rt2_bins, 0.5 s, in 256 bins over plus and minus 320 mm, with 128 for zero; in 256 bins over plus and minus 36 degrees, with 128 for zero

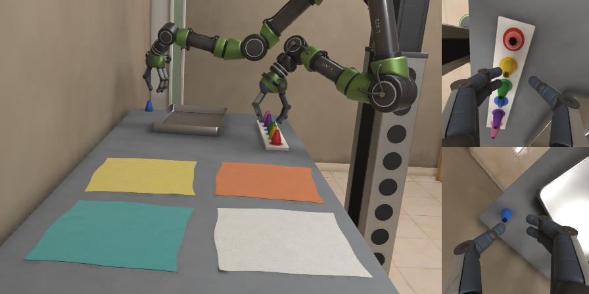R 724 -338 101, 0 1 -100, -82 58 1, 34, tips 0 -25 144, 12 26 146, -12 26 146. L 289 76 85, 0 0 -100, 99 12 0, 44, tips 0 31 145, 12 -30 147, -12 -29 147. Base. Camera 490 1510 397, -3 -96 -28, -100 1 5

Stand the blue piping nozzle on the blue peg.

0 134 126 120 127 128 131 165 128 128 128 128 128 128 128 128 128 144 131 131 128 128 125 166 128 128 128 128 128 128 128 128 128 128 128 128
